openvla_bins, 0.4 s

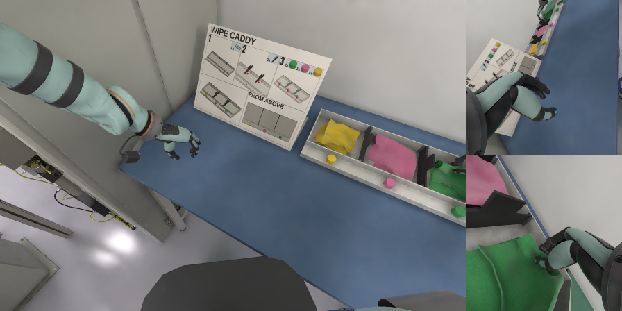R 703 40 643, 13 37 92, 17 -92 35, 0, tips 14 32 104, 20 45 105, 6 44 105. L -129 -3 542, -1 57 82, -93 30 -22, 28, tips 13 -19 104, 20 -60 105, 5 -60 105. Base. Camera 577, 1 -57 -82

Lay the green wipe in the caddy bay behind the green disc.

128 128 128 128 128 128 135 127 103 132 129 149 130 129 148 130 128 128 128 128 128 128 90 128 128 128 128 128 128 128 128 128 128 128 128
